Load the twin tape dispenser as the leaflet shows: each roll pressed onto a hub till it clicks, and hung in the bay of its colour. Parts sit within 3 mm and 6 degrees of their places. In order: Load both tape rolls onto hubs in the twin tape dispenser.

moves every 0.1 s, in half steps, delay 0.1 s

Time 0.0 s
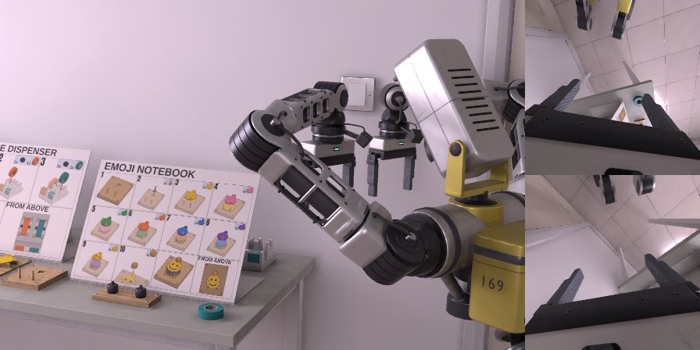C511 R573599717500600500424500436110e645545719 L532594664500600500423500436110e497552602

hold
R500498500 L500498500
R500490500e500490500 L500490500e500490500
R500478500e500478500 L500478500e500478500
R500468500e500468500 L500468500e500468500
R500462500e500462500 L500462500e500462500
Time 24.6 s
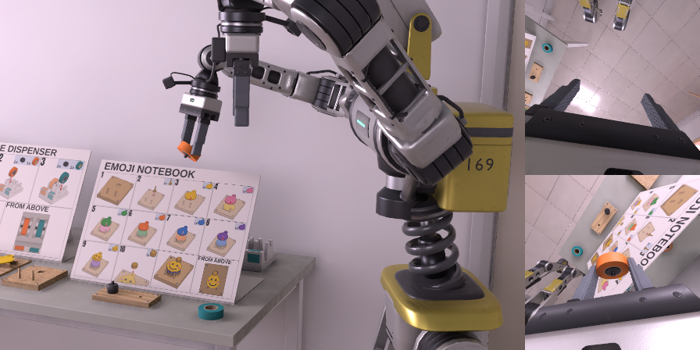C511 R460575718474595485454501589052e544541728 L490539565500600500505500400110e519496500

R542472569488528523500e602432498
R540486570490526524500e590446490
R539500572492526525500e583462486
R540516570492528525500
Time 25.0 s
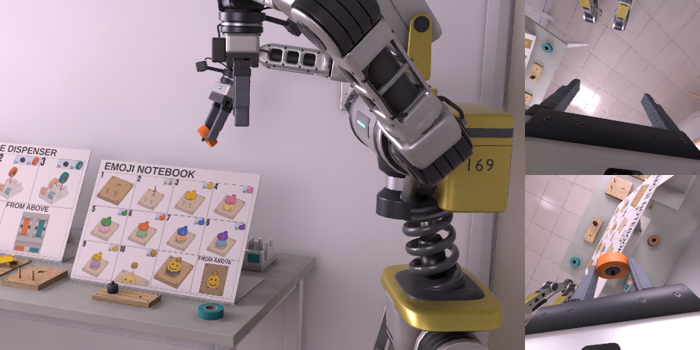C511 R468571732456589485470501595052e560531727 L490539565500600500505500400110e519497500

R538530570494528525500
R537546567496526526500
R533558564497526527500
R530572561498528525500
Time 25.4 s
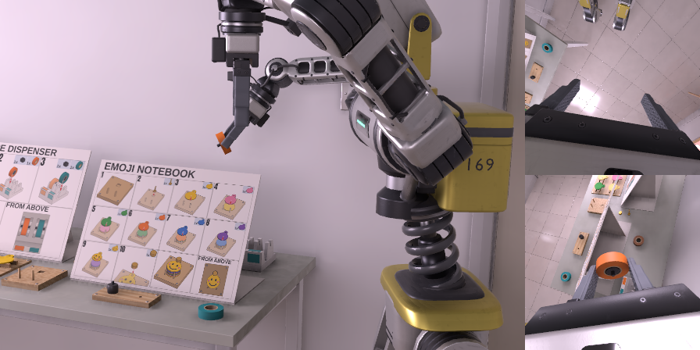C511 R477581748435576494492502600052e578529722 L490539565500600500505500400110e519496500

R528582556498526525500
R525588551500526525500
R523592544503526524500
R521596537503526522500
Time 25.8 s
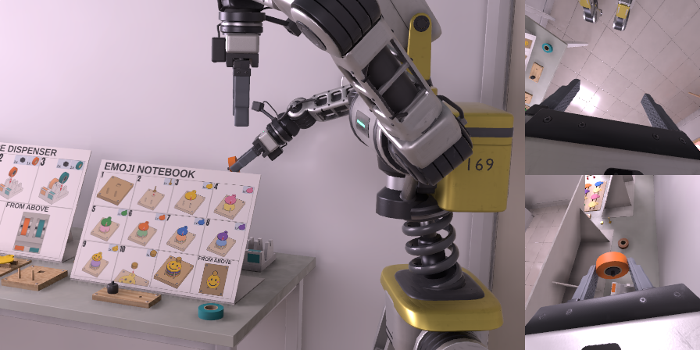C511 R482597758423563506509503600052e583536722 L490539565500600500505500400110e519496500

R520600530503524522500
R516598522506522521500
R510590514504520518500
R505568504504516514500
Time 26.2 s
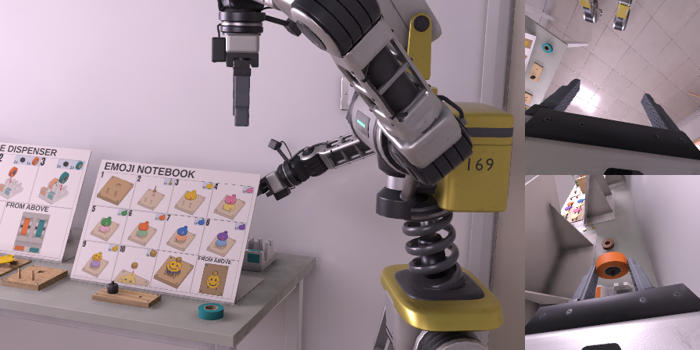C511 R486621765415548524528502596052e588564716 L490539565500600500505500400110e519496500

R503546499503510509500
R502522501
R500506500
hold
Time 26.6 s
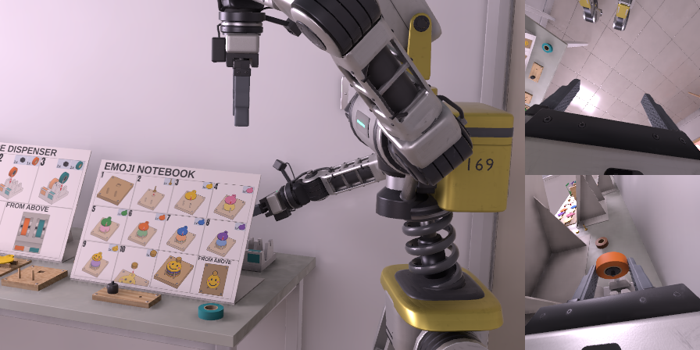C511 R486627765415544528533502595052e588573712 L490539565500600500506500400110e519496500

hold
R506514496
R511528491
R511530493
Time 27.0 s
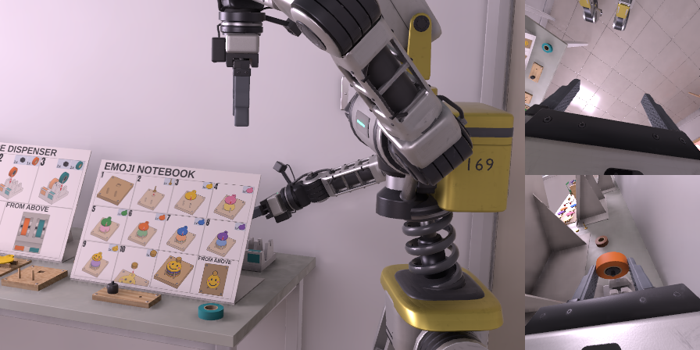C511 R487629764415544528532502595052e588574712 L490539565500600500505500400110e519496500

R505526497
R503524499
R500524500
R500528500
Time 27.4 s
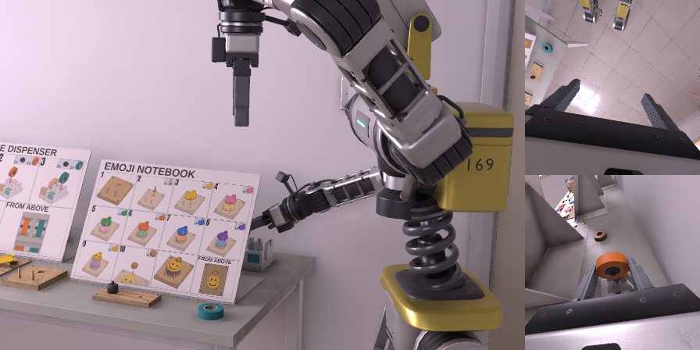C511 R488635763415544528532502595052e588580708 L490539565500600500505500400110e519496500

R501532498
R500530500500502500500
R500526500
R502524501
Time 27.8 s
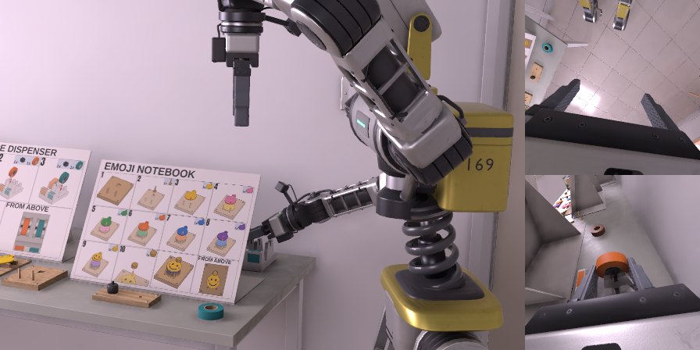C511 R488641763415544529533503594052e585586706 L490539565500600500505500400110e519496500

R502520501
R500512500
hold
hold
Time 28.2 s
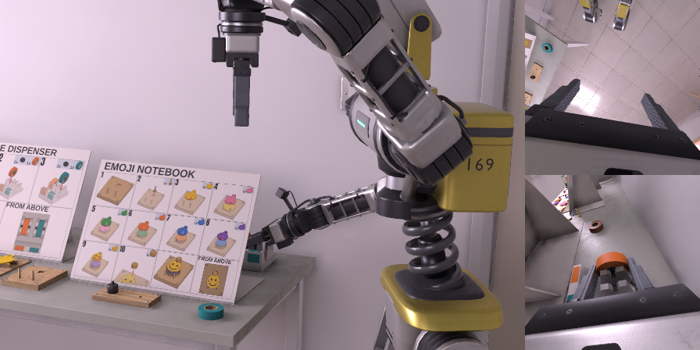C511 R488644763415544529533502594052e583589704 L490539565500600500505500400110e519496500

R500502500498500499512
hold
hold
hold
R503486499
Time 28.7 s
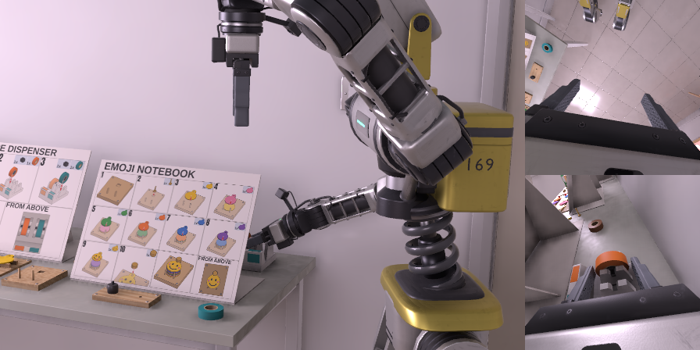C511 R488645763415544528533503594064e583589704 L490539565500600500505500400110e519496500

R507466498
R509454497500498500500
R509450497501496498500
R503448499500490494500
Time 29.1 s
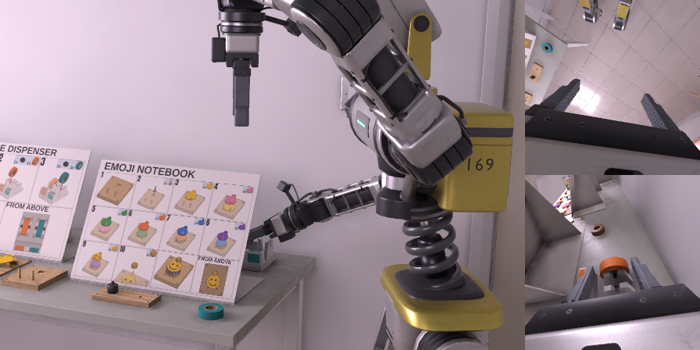C511 R490639763415544528533503594064e587584706 L490539565500600500505500400110e519496500

R490448499497480489500
R473442497495472484500
R461428497496470480500
R454416493498470480503
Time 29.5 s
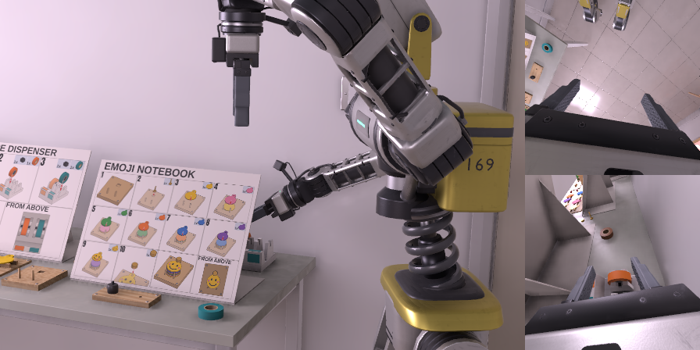C511 R488627762416551516520503598064e587568715 L490539565500600500505500400110e519496500

R449414487498472480500
R448414485500474481500e451434528
R449414481500474481500e451450521
R451414477503476480503e450462517
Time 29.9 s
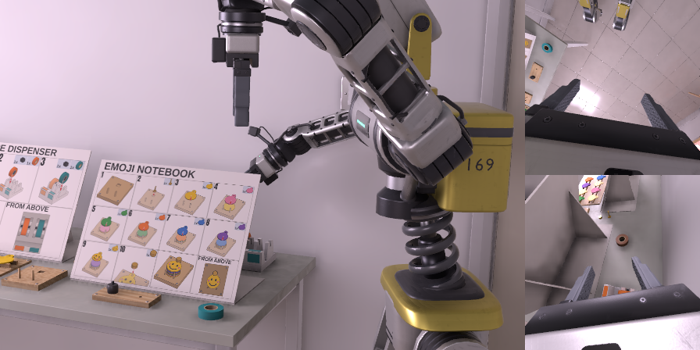C511 R477608760423564498499502600067e576549724 L490539565500600500506500400110e519497500

R450416473503476478500e447476514
R452416467505474479500
R456422460505474479500
R461430453508474477505
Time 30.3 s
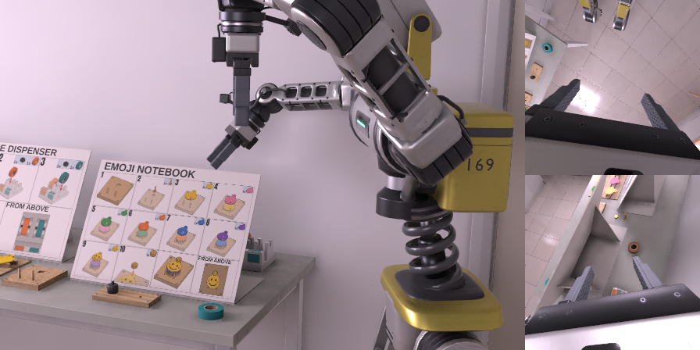C511 R466589754436576486480502598070e564543727 L490539565500600500505500400110e519496500

R465440446508474475500
R472450440510474476500
R477462435510474476500
R485476432512474477504
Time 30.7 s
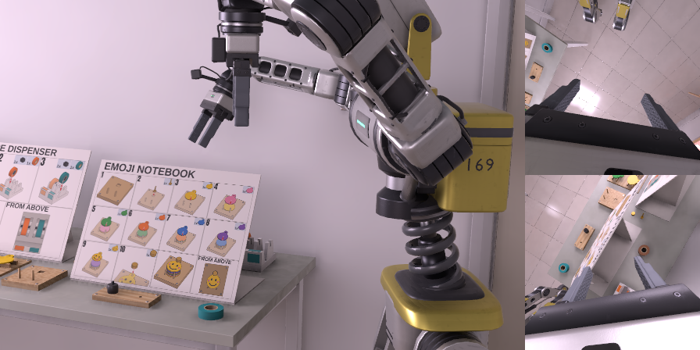C511 R458575741457588480459501591075e546542728 L490539565500600500505500400110e519496500

R491488427514474477500
R498500423514474477500
R503512421516476478500
R510524421518476479500
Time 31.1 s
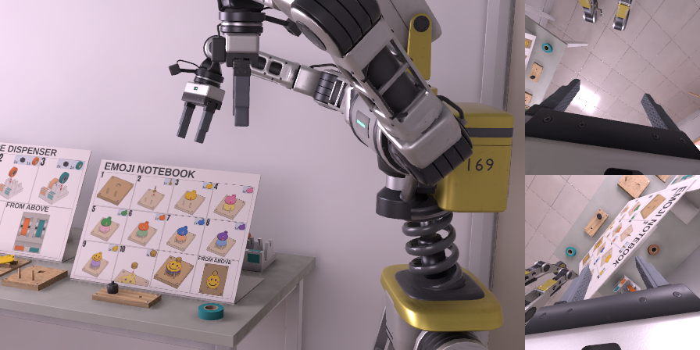C511 R457573727475595482444501583079e539542727 L490539565500600500505500400110e519496501

R515534418518476479500
R519544418518476479500
R523554417520476479500
R525560420519478481500e467504491
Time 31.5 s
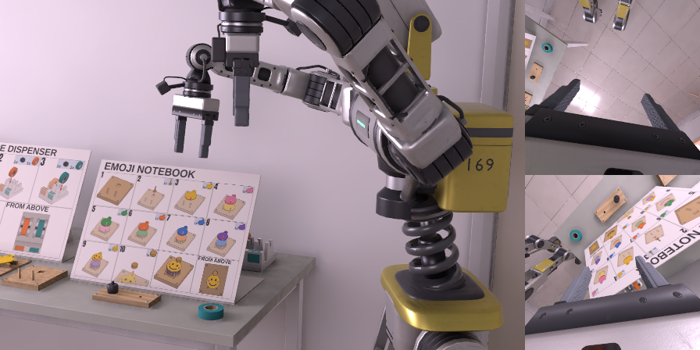C511 R459580709493599493430500572079e532543725 L490539565500600500505500400110e519496501

R525564424520480484500e463506490
R526566429520480484500e459510484
R527568431520480484500
R529572434522480486500
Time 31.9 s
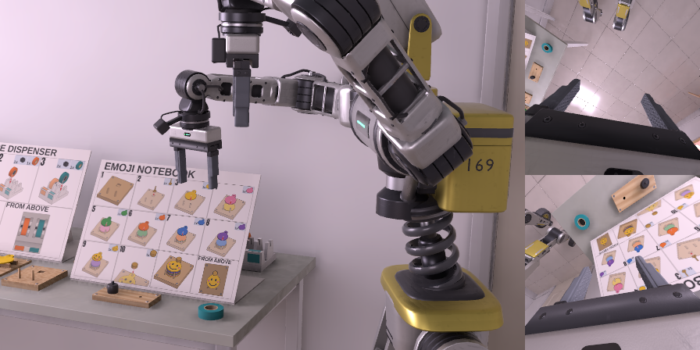C511 R465596690508599511419500558079e521545721 L490539565500600500506500400110e519497501

R527576437522480486500
R526578441523480487500
R523580444523482489500
R522582448525480489500
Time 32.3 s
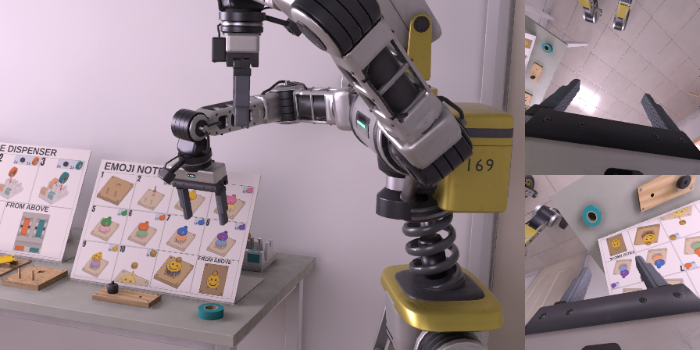C511 R470610679514595527412500547079e512550716 L490539565500600500505500400110e519497501

R518584451527480488500
R514584458528480491500
R510580465528480491500e446536423
R504572474528480492500e449524420
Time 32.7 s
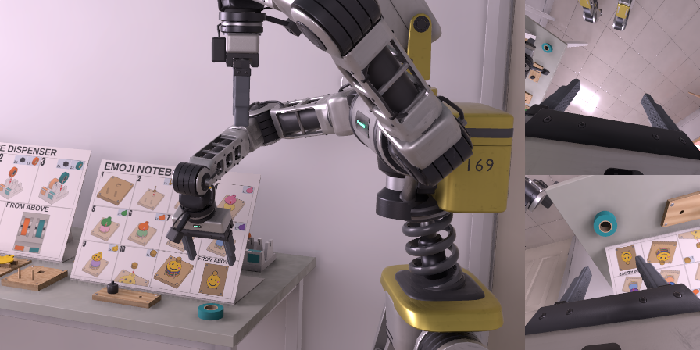C511 R474629668517586548406500533079e498560702 L490539565500600500505500400110e519497501

R495562484525482494500e460522425
R492550491520484496500e472520438
R493534496516488497500e482512454
R494518500509494499500e489506471
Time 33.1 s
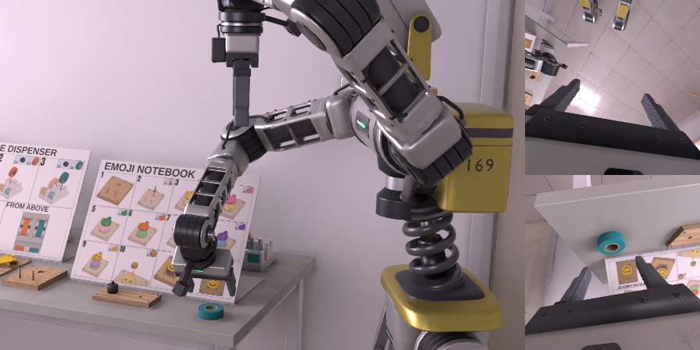C511 R474644664513573567402500519079e488566683 L490539565500600500505500400110e519496501

hold
hold
hold
R500514506500498500500
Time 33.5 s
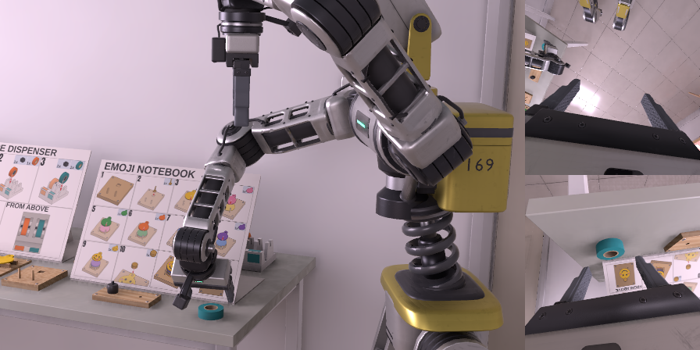C511 R473645664512571569402500517079e488566682 L490539565500600500505500400110e519497501

R503526511
R503530511
R501528509
R501526504
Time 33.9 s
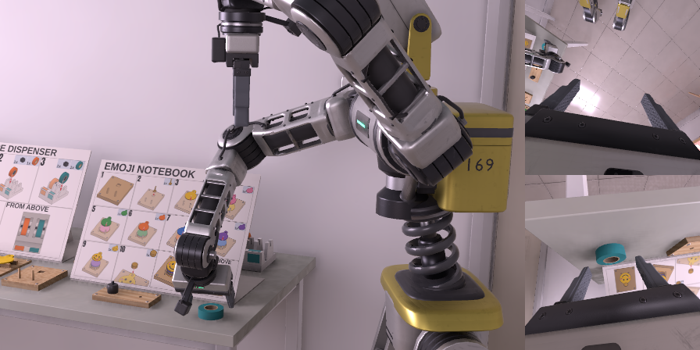C511 R474650666511571570401500516079e489569682 L490539565500600500505500400110e519497500

R499520502
R502512501
hold
hold
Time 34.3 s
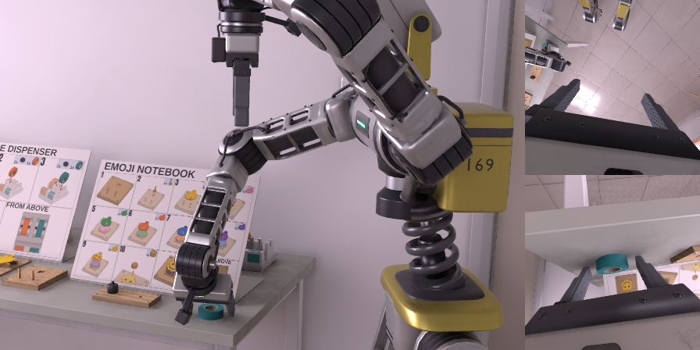C511 R474654666511571570401500516079e489571681 L490539565500600500505500400110e519497500

R498500499500500500460
R497500501500500500460
R500500500500500500460
R500500500500500500490
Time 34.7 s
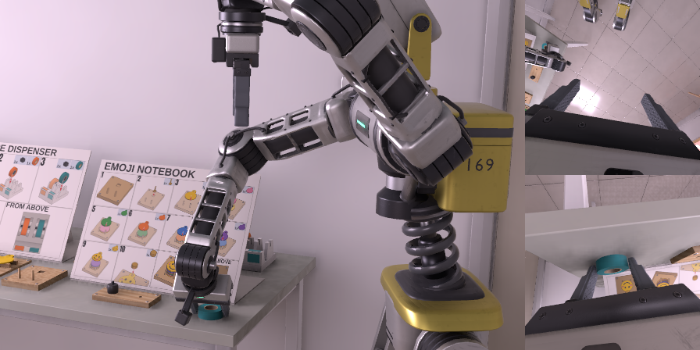C511 R474654667511571570401500516053e489571681 L490539565500600500505500400110e519497500

R500500500500500500490
R500500500500500500490
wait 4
R500478500
R493456502500496500500
R465448511500486500500
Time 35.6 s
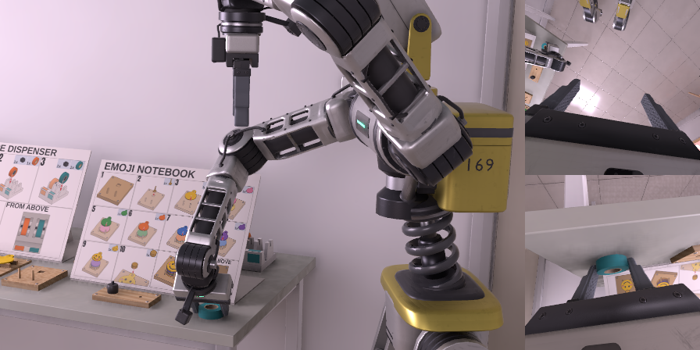C511 R474652666511571570401500516053e489570682 L490539565500600500505500400110e519497500

R434452522501476498500
R412460530503472499500
R400468534502474501500
R393476536499472502500
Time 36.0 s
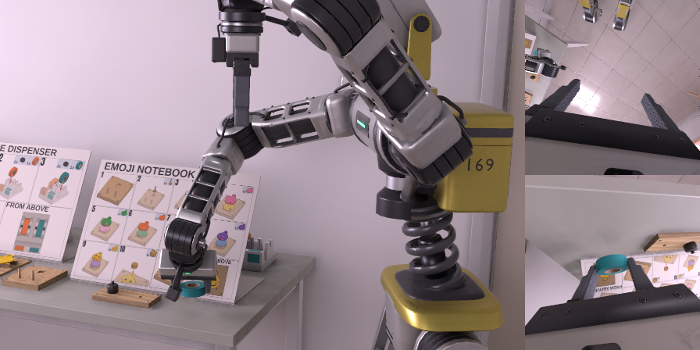C511 R461642671501571571400500501053e487562684 L490539565500600500505500400110e519497500

R391484535499470502500
R394494540500468500500
R396500545500468500500
R404500548499472502500
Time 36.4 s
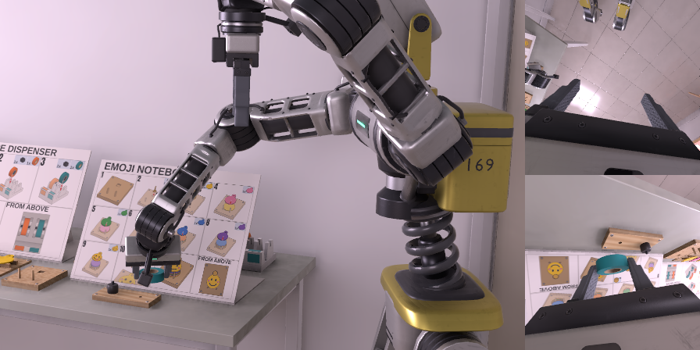C511 R438638679486571569402500480053e486558684 L490539565500600500505500400110e519497500

R415498547499476502500
R437498538498484499500
R459498527498492499500
R479500512499496502500
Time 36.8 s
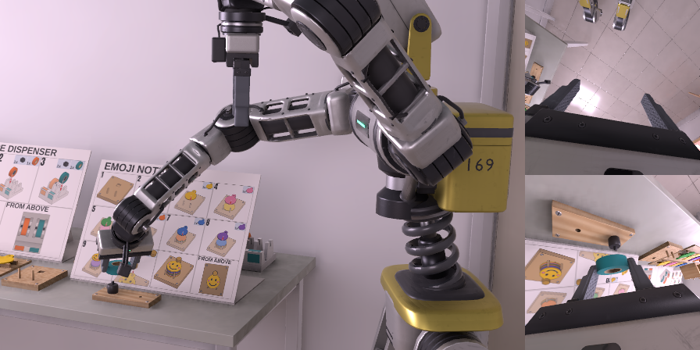C511 R420638690475571566407501463053e486558683 L490539565500600500505500400110e519497500

R495500503
hold
hold
R500516500
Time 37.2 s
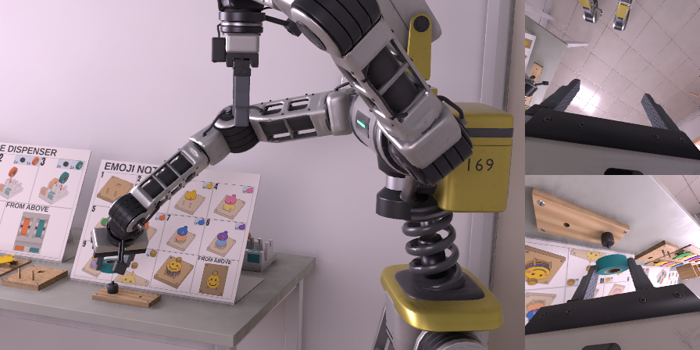C511 R417638691473571565408500461053e486558682 L490539565500600500505500400110e519497500

R500530500
R501532498
R500528500
R500524500
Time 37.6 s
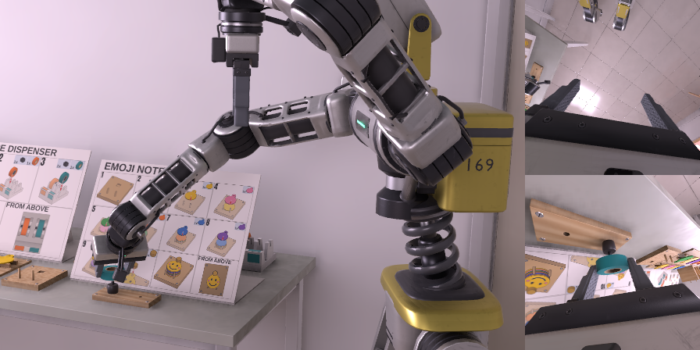C511 R417643691473571565408500462053e485563679 L490539565500600500505500400110e519497500

R500524500
R500526500
R501530498
R501528498
